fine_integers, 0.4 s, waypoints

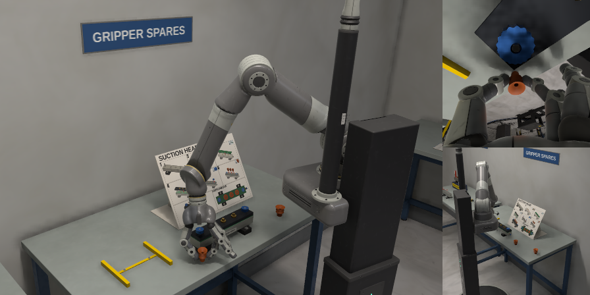R 195 443 890, -27 2 -96, -42 -90 10, 23, tips 0 -25 175, 30 95 176, 0 21 177, -30 103 173. Base. Camera -958 1033 1799, 81 -46 -37, -48 -88 3
19548,44348,89039,29962,-6779,-4201,2277,0,-2534,17491,3034,9454,17623,0,2074,17730,-3034,10300,17338,0,0,0

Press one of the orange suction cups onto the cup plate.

19595,44301,88355,30000,-6791,-4189,738,0,-1917,17309,3034,9460,17618,0,1235,17464,-3034,10707,17040,0,0,1
